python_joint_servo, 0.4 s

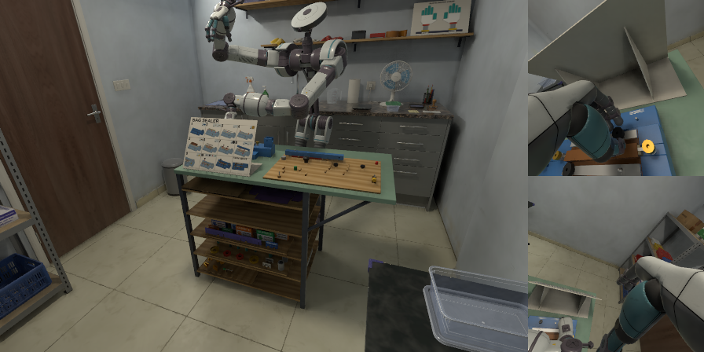R joints 113 47 -57 104 -104 106 -131, 650 -220 1494, 0 0 -100, 100 0 0, 119, tips 21 -14 152, 30 130 154, 6 130 155. L joints 70 0 -74 78 18 -109 104, 699 -174 918, 0 1 -100, -76 -65 -1, 24, tips 21 -36 153, 34 -80 154, 8 -80 154. Torso joints 545. Base. Camera 1834 1043 1395, -70 -58 -41, -63 78 -4
right.servo_j([1.974, 0.827, -0.995, 1.814, -1.822, 1.855, -2.280])
right.gripper.move(0.119)
right.move_thumb(0.021, -0.014, 0.152)
right.move_index(0.030, 0.130, 0.154)
right.move_middle(0.006, 0.130, 0.155)
left.servo_j([1.215, -0.005, -1.294, 1.370, 0.318, -1.904, 1.812])
left.gripper.move(0.024)
left.move_thumb(0.021, -0.036, 0.153)
left.move_index(0.034, -0.080, 0.154)
left.move_middle(0.008, -0.080, 0.154)
torso.move(0.545)
base.move(0.000, 0.000, 0.000)

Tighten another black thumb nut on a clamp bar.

left.servo_j([1.216, -0.008, -1.296, 1.365, 0.318, -1.908, 1.809])
left.gripper.move(0.019)
left.move_thumb(0.021, -0.039, 0.153)
left.move_index(0.034, -0.077, 0.154)
left.move_middle(0.009, -0.077, 0.154)
